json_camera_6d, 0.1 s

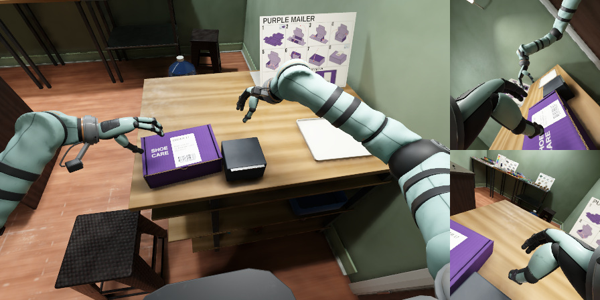R 54 -114 626, -40 66 63, -22 -74 63, 45, tips 13 10 104, 18 68 105, 3 69 105. L -194 -22 524, 49 40 77, -76 64 15, 60, tips 12 -3 105, 18 -76 106, 3 -76 105. Base. Head -10 46. Camera 1386, 2 -62 -79
{"right": {"position": [0.054, -0.114, 0.626], "rotation": [-0.888, -0.112, -0.447, -0.225, -0.741, 0.632], "gripper": 0.045, "thumb": [0.013, 0.010, 0.104], "index": [0.018, 0.068, 0.105], "middle": [0.003, 0.069, 0.105]}, "left": {"position": [-0.194, -0.022, 0.524], "rotation": [0.435, 0.656, -0.616, -0.756, 0.638, 0.146], "gripper": 0.060, "thumb": [0.012, -0.003, 0.105], "index": [0.018, -0.076, 0.106], "middle": [0.003, -0.076, 0.105]}, "base": [0.000, 0.000, 0.000], "head": [-0.173, 0.802]}

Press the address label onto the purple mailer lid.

{"right": {"position": [0.061, -0.120, 0.629], "rotation": [-0.889, -0.111, -0.444, -0.223, -0.743, 0.631], "gripper": 0.046, "thumb": [0.013, 0.009, 0.104], "index": [0.018, 0.069, 0.105], "middle": [0.003, 0.068, 0.105]}, "left": {"position": [-0.224, -0.025, 0.514], "rotation": [0.434, 0.655, -0.619, -0.756, 0.638, 0.145], "gripper": 0.060, "thumb": [0.012, -0.003, 0.105], "index": [0.018, -0.076, 0.106], "middle": [0.004, -0.076, 0.106]}, "base": [0.000, 0.000, 0.000], "head": [-0.173, 0.801]}
